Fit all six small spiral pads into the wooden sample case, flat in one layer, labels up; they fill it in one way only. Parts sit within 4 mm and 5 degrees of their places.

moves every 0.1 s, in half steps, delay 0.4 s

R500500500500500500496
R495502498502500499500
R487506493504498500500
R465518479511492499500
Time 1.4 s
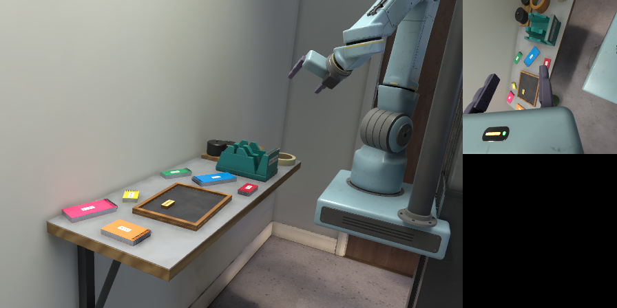C516 R560524509470566569592540502072e625447521

R440530465517486498500
R419540454522484495500
R413542452527482495500
R410546451525480496500
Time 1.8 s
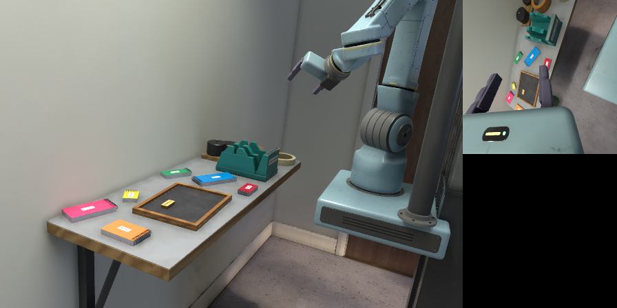C516 R558525508469564571592539504068e623447520

R409548447521480496500
R411550448515478495500
R411554448511474495500
R414556449508474494500
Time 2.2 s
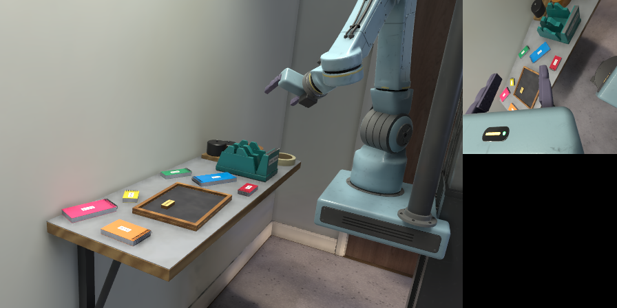C516 R541534498462552577591534522068e601449505

R414556449508474494500
R413556447508474494500
R413556447508474494500
R414554449507474492500
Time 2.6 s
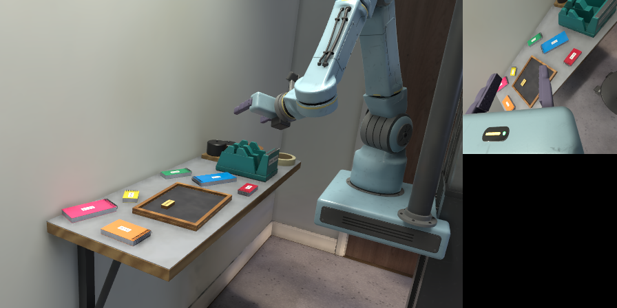C516 R521546487451546574587527541068e580458491

R414554449507474492500
R414556449506474495500
R413556447505474493500
R413558447504474489500
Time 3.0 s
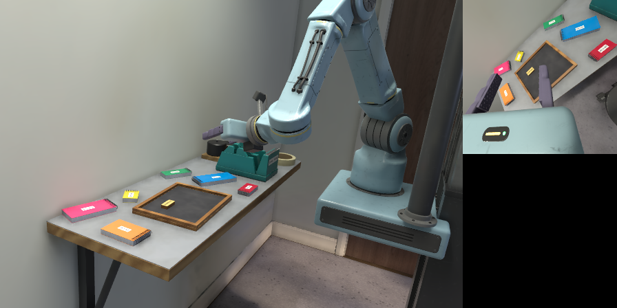C516 R502558476441545567579519558068e565469482

R417560450502474486500
R419564449500474482500
R420566448496474479500
R421566450495474478500
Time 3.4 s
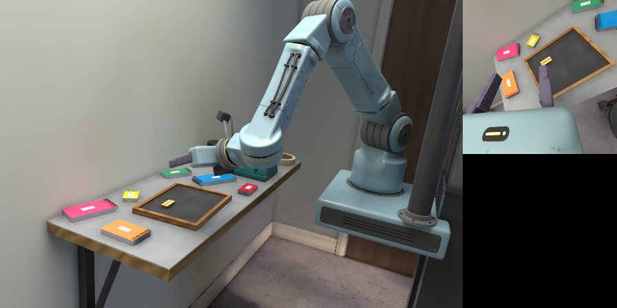C516 R484571464432546557568511572068e554482474

R425562453496476479500
R444546465496482484500
R468526480497488490500
R484508490
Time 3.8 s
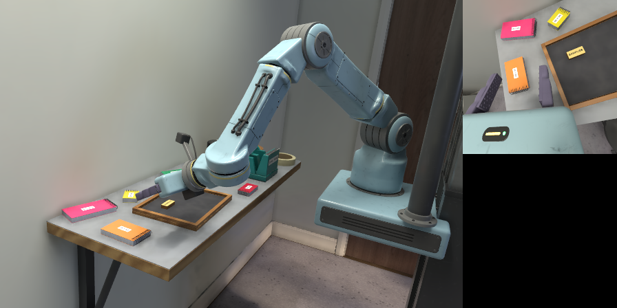C516 R466585453430556544555503584068e543497473

R493502495
hold
hold
hold
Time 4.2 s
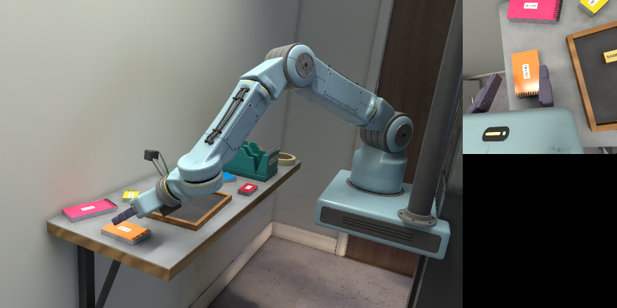C516 R456594447432564535545500589068e535509473

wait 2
R499516503499500498500
R496534504e486524507
R496540504499500498500
R498530501
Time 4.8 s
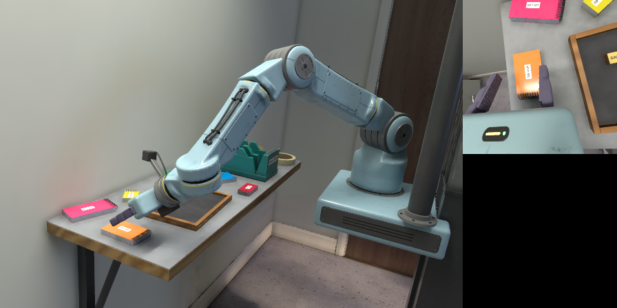C516 R455594447431564534545500590068e535509473

R500518500
R500510500
hold
R500502500
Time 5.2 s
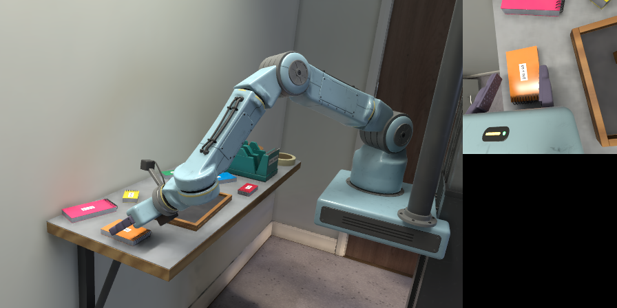C516 R455601448432565534545500589068e533513474

R500502500500500500477
hold
hold
hold
